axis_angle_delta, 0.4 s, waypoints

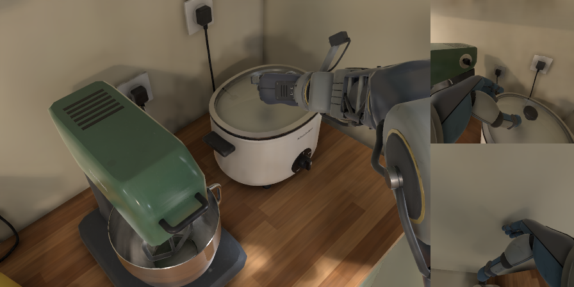R 408 -440 453, 99 -13 -7, -15 -89 -43, 81, tips 13 -10 103, 18 89 104, 3 90 105, -11 90 102. L 787 -194 306, 62 -58 -53, -68 -73 0, 37, tips 13 -5 104, 13 -74 105, 5 -37 62, -9 -34 55. Camera 381 275 758, 56 -43 -71, -66 -75 -7

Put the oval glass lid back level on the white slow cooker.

done
